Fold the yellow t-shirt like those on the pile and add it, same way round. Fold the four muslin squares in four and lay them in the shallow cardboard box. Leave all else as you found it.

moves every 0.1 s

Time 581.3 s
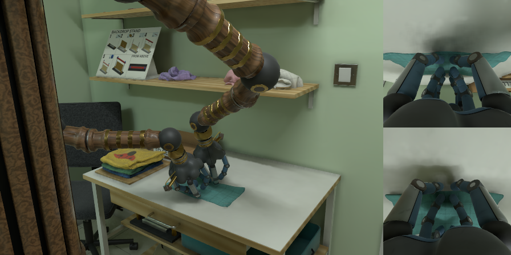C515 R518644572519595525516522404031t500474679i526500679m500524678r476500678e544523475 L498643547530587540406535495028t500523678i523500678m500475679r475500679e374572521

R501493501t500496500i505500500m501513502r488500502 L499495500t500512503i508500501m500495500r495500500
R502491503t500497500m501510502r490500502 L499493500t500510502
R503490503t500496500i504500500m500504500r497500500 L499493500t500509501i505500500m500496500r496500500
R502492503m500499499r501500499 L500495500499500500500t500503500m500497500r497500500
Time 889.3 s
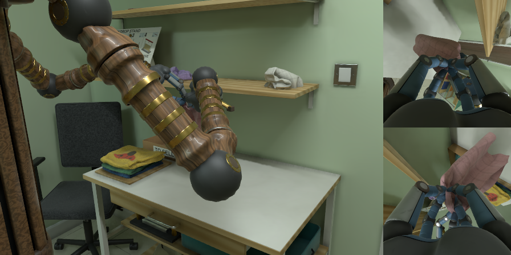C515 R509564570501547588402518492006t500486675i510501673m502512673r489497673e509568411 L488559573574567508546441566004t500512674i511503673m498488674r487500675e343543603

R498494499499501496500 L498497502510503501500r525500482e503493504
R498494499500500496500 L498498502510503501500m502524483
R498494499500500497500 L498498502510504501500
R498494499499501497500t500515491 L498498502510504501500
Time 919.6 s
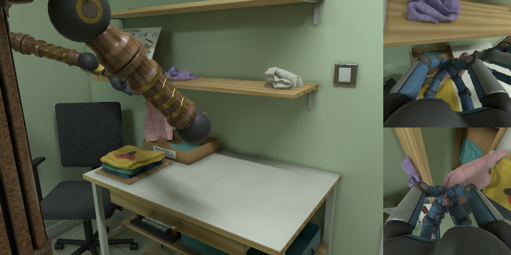C515 R460555619522558579410543494006t500487675i510501673m501512674r490497673e498563489 L442554632577550540562427473004t500512674i511503673m498488674r488500675e289488606

R503480472498498504500e510499491 L504479473495499505500e517459509
R505486472498497503500e511500488 L506485473495499506500e521466509
R508491473498498503500e509502485 L508489474496499506500e523472509
R510496474497499504500 L511494475496499504500e525480509
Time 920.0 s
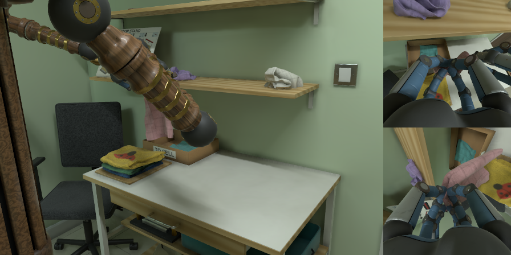C515 R463550607517561578408539490006t500487675i510501673m501512674r490497673e502564483 L445549621572558537568430479004t500512675i511503673m498488674r488500675e296473609

R511498475497500503500 L512497476496499504500e526489509
R513499475496500503500 L514499475495500504500e526499509
R515499473496500503500 L516498474496500504500
R517499472496500503500 L518499473496500503500
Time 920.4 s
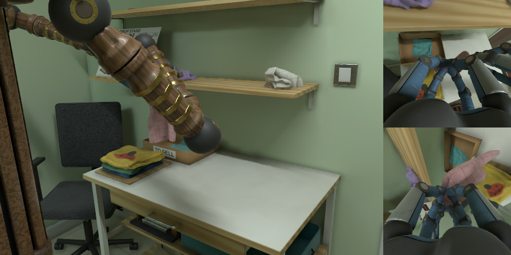C515 R469550596514566574407534488006t500487675i510501673m501512674r490497673e504566475 L451549610569565533572432484004t500512675i510503673m498488674r488500675e307470613

R519500472496500503500 L519499472496500503500
R520500473496500503500 L520499473496500504500
R520500473496500503500 L520500473496500504500
R520499474496500503500 L520500473496500504500
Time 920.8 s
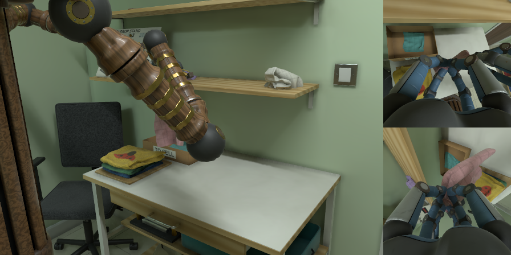C515 R478551585511570570405529486006t500487675i510501673m501512674r490497673e506568466 L460550598565570529575435488004t500512675i511503673m498488674r488500675e322468617

R521500474496500503500 L520500475496500504500
R520500475496500503500 L520501476495500504500e535499504
R519501477495500504500 L520501477495500504500
R519502478494500505500 L519503478495500504500
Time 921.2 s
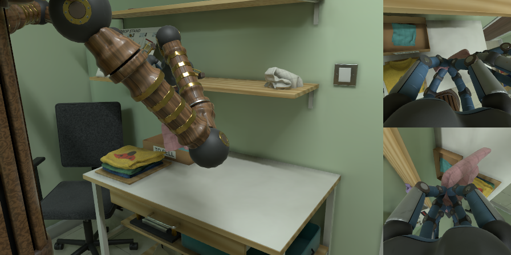C515 R487551575507575566404523484006t500486675i510501673m501512674r490496673e508570458 L469551588561576523579439493004t500512675i511503673m498488674r488500675e337467619

R519504479493499505500 L519505479494500505500
R520507479493500505500 L519507479493500505500
R519510479493500505500 L519509479493500505500
R518512480493500505500e507497485 L518511480494500505500
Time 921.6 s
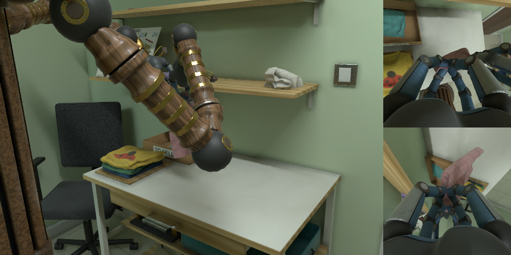C515 R495556566501582557403514482006t500486675i510501673m501512674r490496673e509570452 L478555579555582515583445499004t500512675i511503673m498488674r488500675e352466619

R519512481493500505500e517489480 L518513480494500506500
R519514481493500505500e524483475 L518515480494500506500
R519516481493500505500e520485476 L518516481494500505500
R517515483494500505500e515487479 L516515484494500504500
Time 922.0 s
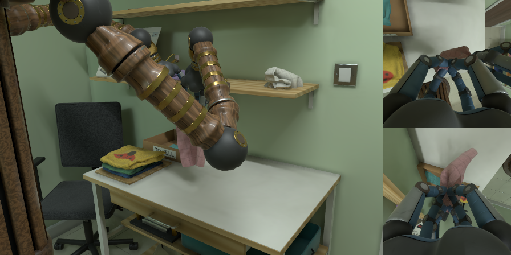C515 R504563558495587549402505482006t500486675i510501673m501512674r490496674e517565442 L487562571548588507587452504004t500512675i510503673m498488674r488500675e366470618

R514513486495500505500e514487482 L513513487495500504500
R510509490496500503500e510491488 L509510490496500503500
R507506493497499502500 L506507494497500501500
R503503496 L502503497
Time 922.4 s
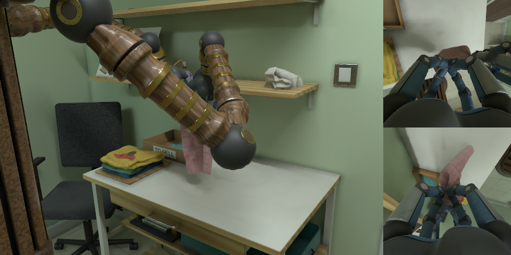C515 R509568553490589544402499481006t500486675i510501673m501512674r490496674e521561436 L491567567545589502589455507004t500513675i510503673m498488674r488500675e373474616

L499500499500500500500
L498499500
hold
hold
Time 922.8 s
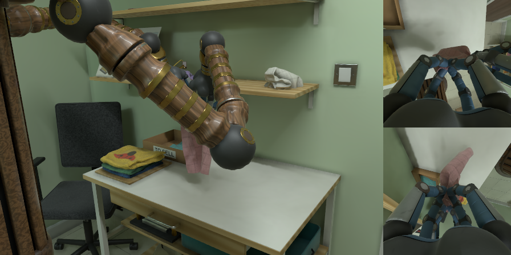C515 R509568553491589544402499481006t500486675i510501673m501512674r490496674e521561435 L491567567545589502589455507004t500513675i510503673m498488674r488500675e374474616

hold
hold
hold
hold
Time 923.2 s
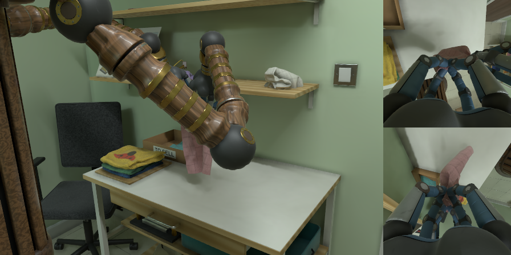C515 R509568553491589544402499481006t500486675i510501673m501512674r490496674e521561435 L491567567545589502589455507004t500513675i510503673m498488674r488500675e374474616

hold
hold
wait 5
B498498500
B491492500
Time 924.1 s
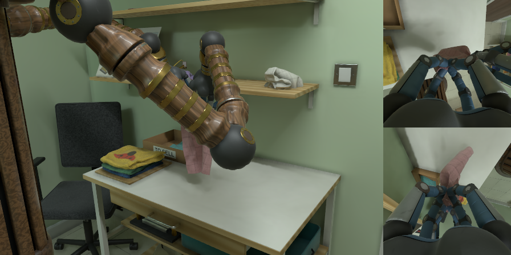C515 R509568553491589544402499481006t500486675i510501673m501512674r490496674e521561435 L491567567545589502589455507004t500513675i510503673m498488674r488500675e374474616

B480483500
B471474500
B463467500
B458463500
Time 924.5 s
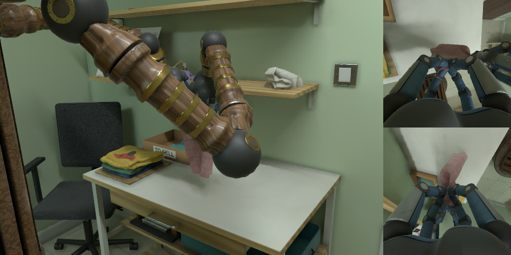C515 R510567538491590544402499481006t500486675i510501673m501512674r490496674e522561419 L492566551545589502589455507004t500513675i510503673m498488674r488500675e375474600

B455461500
B456461500
B458463500
B463467500
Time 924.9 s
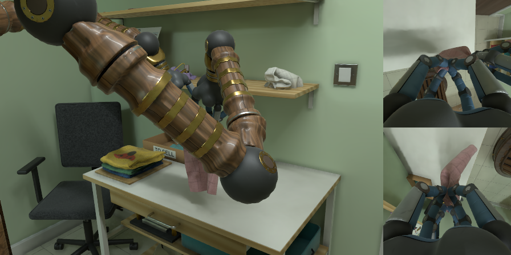C515 R512567511490589544402499481006t500486675i510501673m501512674r490496674e524561393 L494566524545589502589455507004t500513675i510503673m498488674r488500675e377474574

B469473500
B477480500
R498499502 B487488500
hold
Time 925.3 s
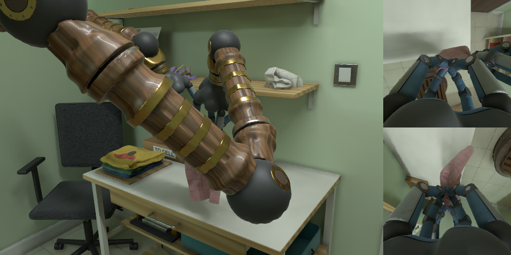C515 R513567496491589544402499481006t500486675i510501673m501512674r490496674e525561379 L495566510545589503589455507004t500513675i510503673m498488674r488500675e377474560

hold
hold
hold
hold
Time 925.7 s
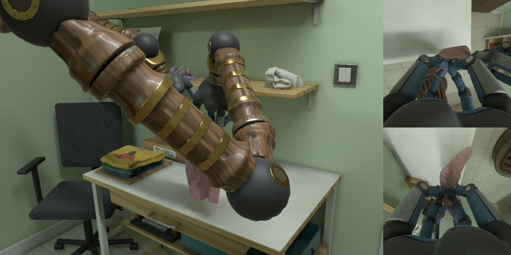C515 R513568498491589544402499481006t500486675i510501673m501512674r490496674e525561380 L495567512545589502589455507004t500513675i510503673m498488674r488500675e377474560

hold
hold
hold
hold
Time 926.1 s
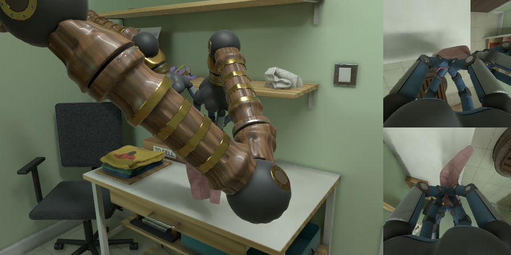C515 R513567497491589544402499481006t500486675i510501673m501512674r490496674e525561379 L495567510545589502589455507004t500513675i510503673m498488674r488500675e378474560

hold
hold
hold
hold
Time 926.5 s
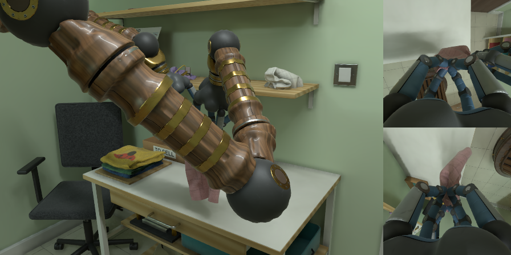C515 R513567497491589544402499481006t500486675i510501673m501512674r490496674e525561379 L495567511545589502589455507004t500513675i510503673m498488674r488500675e378474560

hold
hold
hold
hold
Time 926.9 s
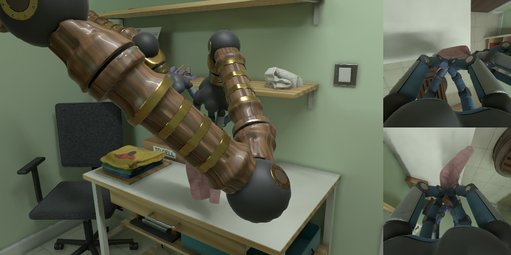C515 R513567497491589544402499481006t500486675i510501673m501512674r490496674e525561379 L495567511545589502589455507004t500513675i510503673m498488674r488500675e378474560

hold
hold
hold
hold
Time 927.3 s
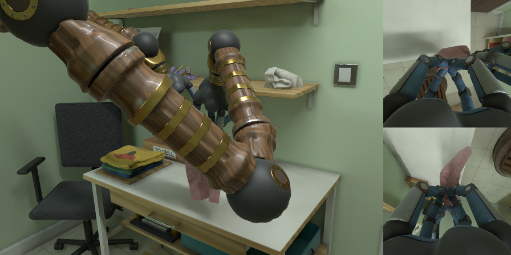C515 R513567497491589544402499481006t500486675i510501673m501512674r490496674e525561379 L495567511545589502589455507004t500513675i510503673m498488674r488500675e378474560

hold
hold
hold
hold
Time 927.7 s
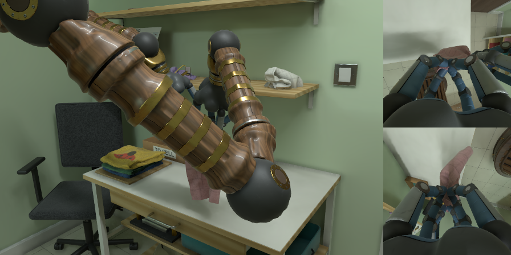C515 R513567497491589544402499481006t500486675i510501673m501512674r490496674e525561379 L495567511545589502589455507004t500513675i510503673m498488674r488500675e378474560

hold
hold
hold
hold
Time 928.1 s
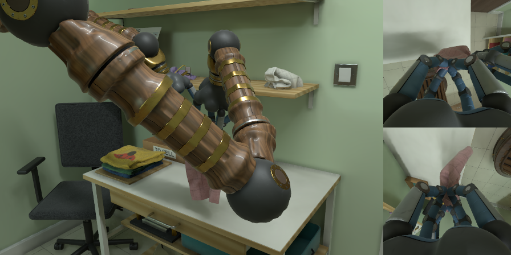C515 R513567497491589544402499481006t500486675i510501673m501512674r490496674e525561379 L495567511545589502589455507004t500513675i510503673m498488674r488500675e378474560

hold
hold
hold
R495499495 L495500495
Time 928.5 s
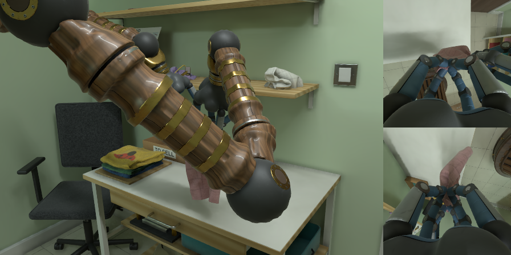C515 R513567497491589544402499481006t500486675i510501673m501512674r490496674e525561379 L495567510545589502589455507004t500513675i510503673m498488674r488500675e378474560

R491500490499500501500e504495493 L491500490499500501500
R486501484498500502500e509490487 L487502484498500502500
R485503481497500502500e505494487 L484504481497500502500
R485505482497500503500e504494488 L484507482497500502500
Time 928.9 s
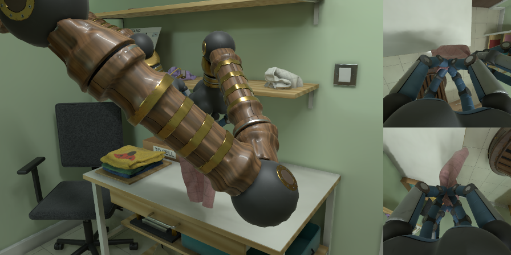C515 R507569490488590541402496481006t500486675i510501673m501512674r490496674e526560374 L490568503543590499590458508004t500513675i510503673m498488674r488500675e377475560

R486506484496500503500e508490487 L486509484497499503500
R488508486496500503500e504494490 L489510487497499503500
R490510489497500503500e497502493 L491512489497500502500
R491514490498499502500 L491515490497500502500
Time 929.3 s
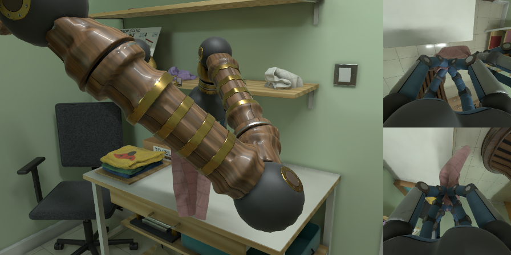C515 R503574484485592537402491482006t500486675i509501673m501512674r490496674e527558368 L486574497540592495592461511004t500513675i510503673m498488674r488500675e378478560

R491517491497499502500 L491518491497500502500
R493520492497500502500 L492521492498501502500r525500483
R494523493498500502500 L493523494498500502500
R495524494498500502500 L494524495498500502500
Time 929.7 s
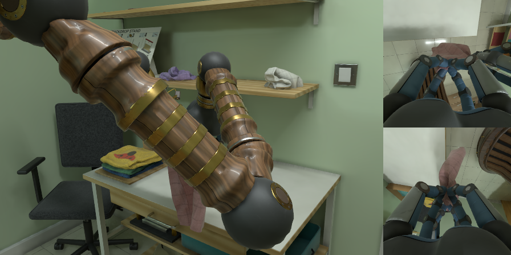C515 R500584481482592534402488482006t500486675i509501673m501512674r490496674e522563364 L483583494537593492593464512004t500513675i510503673m498488674r488500675e378485560

R496524496497500502500 L496524496498500502500
R497523498 L497524498498500501500
R499522499498500501500 L498523500498500501500
R500522500 L499522501
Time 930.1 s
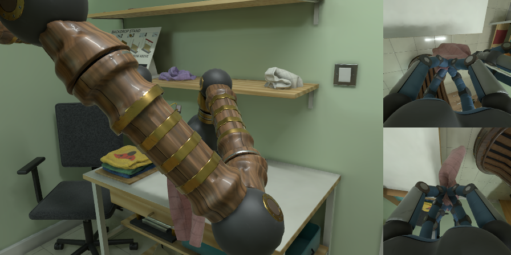C515 R500594480480593530403485482006t500486675i509501673m501512674r490496674e518566361 L482594493535593489593467513004t500513675i510503673m498488674r488500675e379493559

R499522500499500501500 L499522501499500501500
R500522500499500501500 L499523501
R500522501 L500523501499500501500
R501522502499500500500 L500522502e504512497
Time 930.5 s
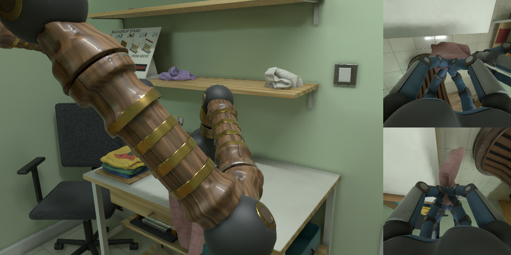C515 R500605481479593529403484482006t500486675i509501673m501512674r490496674e514569360 L483605494533593487594469513004t500513675i510503673m498488674r488500675e380500558

R501522502498500501500 L500522502499500501500e504511497
R501521502 L501522502e503512497
R500521502 L501522503499499501500
R501521502499500500500 L501522504
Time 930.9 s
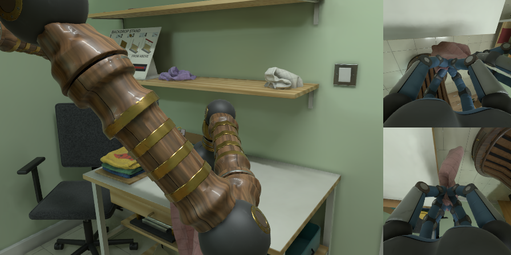C515 R501615482478594527403482483006t500486675i509501673m501512674r490496674e512570360 L484615495532594486594470514004t500513675i510503673m498488674r488500675e381505557

R503521504499500501500 L502522504499500500500
R504522506e496505508 L503522506
R505521507499500500500e490510511 L505522508499500501500
R506520508499500500500e491508513 L506520509
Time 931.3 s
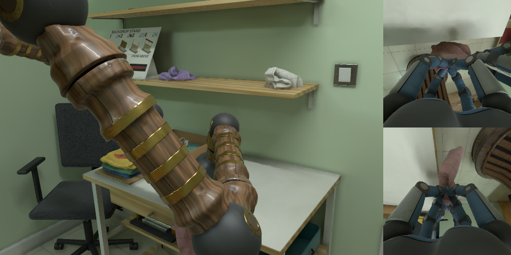C515 R503625485476594525404480483006t500486675i509501673m501512674r490496674e510573363 L486625498531594484595472514004t500513675i510503673m498488674r488500675e383511555

R506519509 L506519509
R507516510500501500500 L506517510499500500500
R508514511 L507515511
R509513512500500500500 L509514513
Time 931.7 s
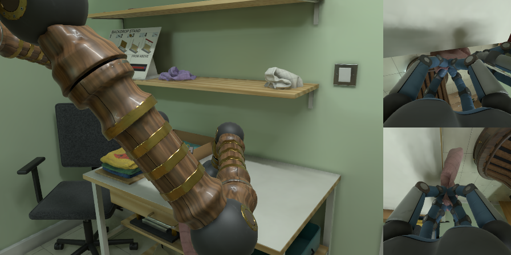C515 R507633490476594525404479483006t500486675i509501673m501512674r490496674e509574368 L490633503530594483595472514004t500513675i510503673m498488674r488500675e385515553

R511513513 L510513514
R512511515501500499500 L512511516501500499500
R513508517 L513509517
R513505518502500499500 L512506517502499499500
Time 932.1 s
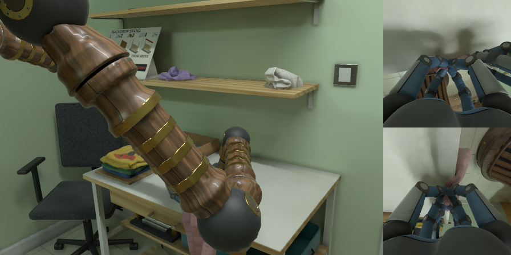C515 R513638497476594525404480483006t500486675i509501673m501512674r490496674e512572375 L495638510531594484595471514004t500513675i511503673m498488674r488500675e388518551

R513503517502500498500 L512503517502499499500
R513500516503501497500 L513500517502500498500e510501496
R513498516503501497500 L513499518503500497500e508499497
R513498517504500497500 L513498518504500497500
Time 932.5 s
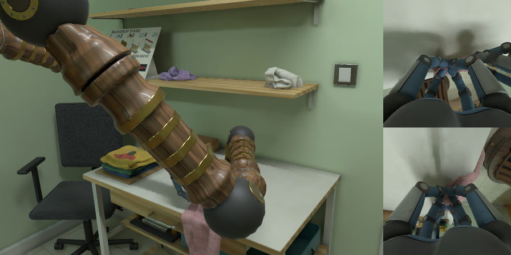C515 R519639505479594528403484483006t500486675i509501673m501512674r490496674e515570381 L502639519534593487594468513004t500513675i511503673m498488674r488500675e391518549

R513498518504500497500 L513498517504500497500
R514497518504500497500 L513498517504500497500
R513497517504500497500 L513498518503500497500
R513497517504500497500 L512497517504499497500
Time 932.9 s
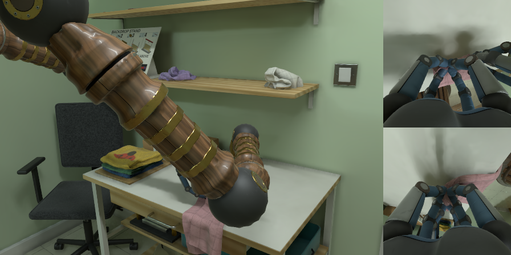C515 R525638514482593533402488481006t500486675i509501673m501512674r490496674e517568387 L508638527537592492593464511004t500513675i511503673m498488674r488500675e394518548

R512496516505501496500 L512496517505499497500
R512494516505501496500 L512494517505500496500e508498497
R512492516505500496500 L512493516505500496500e506496498
R511492514505500496500 L511493514504500496500e505498498
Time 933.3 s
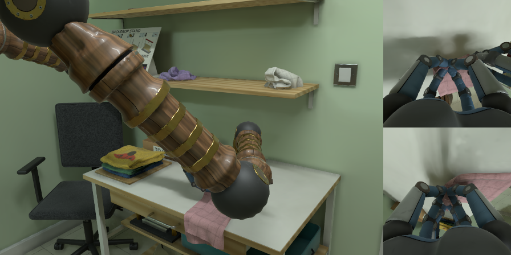C515 R531636521487591540402495481006t500486675i510501673m501512674r490496674e519566391 L514636535542591498590458509004t500512675i511503673m498488674r488500675e396517548

R510492512504500497500 L509493513504500497500
R507493509503500497500 L506493510503500497500
R503495506502500498500 L503495506502500498500
R500497503 L500497503
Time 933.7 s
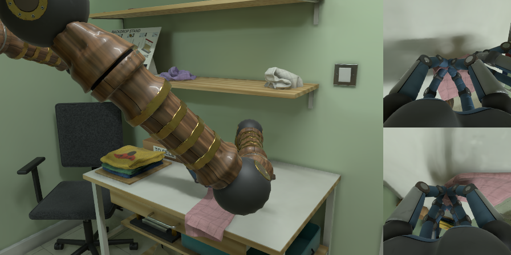C515 R534634525490590543402498481006t500486675i510501673m501512674r490496674e519565392 L517634539545589502589455507004t500512675i511503673m498488674r488500675e397516548

hold
hold
hold
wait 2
R498498500 L498500500
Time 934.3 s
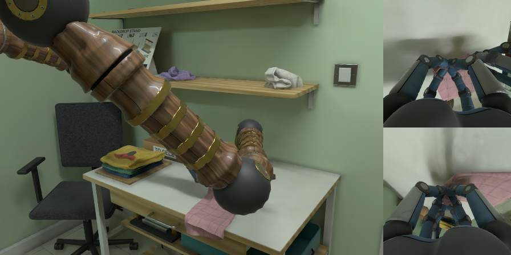C515 R534634525490590543402499481006t500486675i510501673m501512674r490496674e520565392 L517634539545589502589455507004t500512675i511503673m498488674r488500675e397516548

hold
L498499500
hold
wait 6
R501498501 L501498503
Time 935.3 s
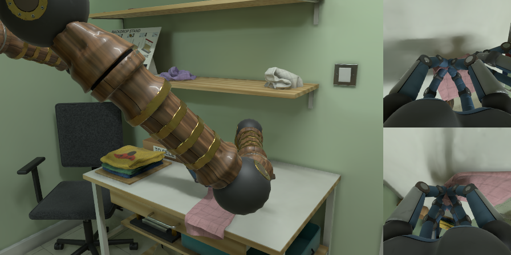C515 R534634526490590543402499481006t500486675i510501673m501512674r490496674e519565393 L517634539545589502589455507004t500512675i511503673m498488674r488500675e397516548

R503496503501500500500 L505496506
R504494503501500499500 L506494507501499499500
R503492501502500499500 L504491504502499499500
R499487497503500498500 L499488498503500498500
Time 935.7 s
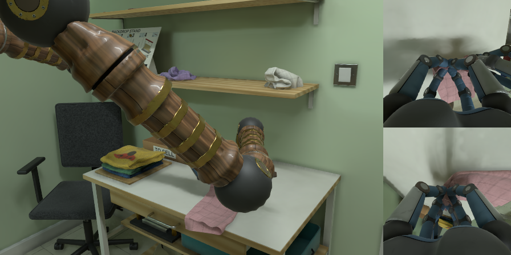C515 R536632527491589545402500481006t500487675i510501673m501512674r490496674e520565393 L520632542545589503589454507004t500512675i511503673m498488674r488500675e398515547

R496484493504500497500 L495485494505500498500
R493484491505500497500 L492485491505499498500
R492486490505500498500 L490486489505499497500
R492489489505499498500 L490490488505500497500
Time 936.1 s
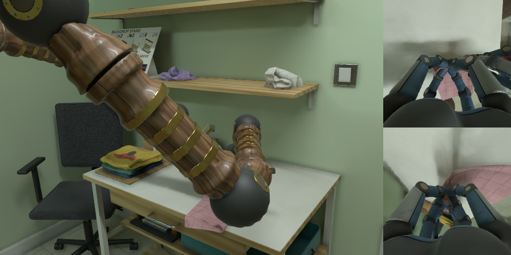C515 R534626524495586551402505481006t500487675i510501673m501512674r490496674e517568385 L517625538549587510587451504004t500512675i511503673m498488674r488500675e394512550

R492493489505499498500 L490493488505500498500
R492495488505499497500e491507483 L490496487505499498500
R491495487505499497500 L489496486505499497500
R490495486505499498500 L488496486505499497500
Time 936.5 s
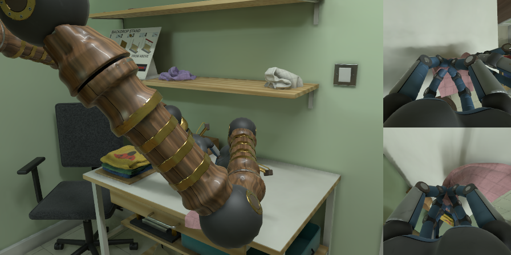C515 R531623519498582558402511481006t500487675i510502673m501512674r490496674e512573376 L514623532552584517585447501004t500512675i511503673m498488675r488500675e390515551

R489496485504499498500 L488497485505499498500
R490497485504499497500 L489499485505499498500
R490499486505499498500 L489500485505500497500
R490500486505499498500 L489501485506500497500
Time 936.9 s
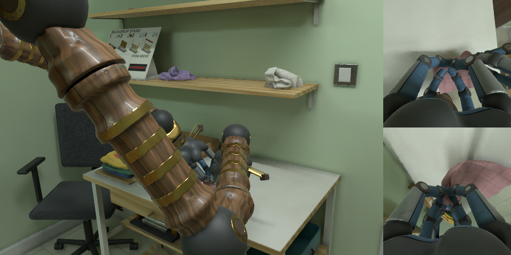C515 R527622513500577564403515481006t500487675i510502673m501512674r490496674e504577366 L509622526555580523583444497004t500512675i511503673m498488675r488500675e386520551

R490501486505499497500 L489502486506499497500
R490503486506499497500 L490504486506498497500
R491505486506499497500 L490506487506499497500
R491505487505499498500 L490506488506499497500
